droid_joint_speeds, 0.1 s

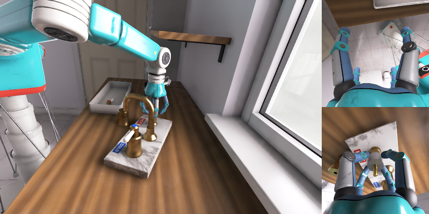R joints 75 95 -91 92 103 -69 132, 415 -554 86, 0 -1 -100, -53 -85 0, 39, tips 0 -27 123, 26 0 123, 0 26 123, -26 0 122. L joints 108 42 -70 95 -68 98 -11, 413 74 298, 0 0 -100, 0 -100 0, 126, tips 0 73 123, 73 0 123, 0 -73 123, -73 0 123. Torso joints 403. Base. Camera 46 -966 379, 63 64 -44, 74 -67 9

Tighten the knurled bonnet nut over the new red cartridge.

[0.25, 0.02, -0.30, 0.01, 0.06, 0.07, -2.13, 0.67, 0.000, 0.000, 0.000, 0.000, 0.000, 0.000, 0.000, 0.000, 0.000, -0.014, 0.000, 0.000, 0.01, 0.00, 0.01, -0.01, 0.01, 0.01, 0.00, 0.00, 0.000, 0.000, 0.000, 0.000, 0.000, 0.000, 0.000, 0.000, 0.000, 0.000, 0.000, 0.000, -0.006, 0.000, 0.000, 0.00]
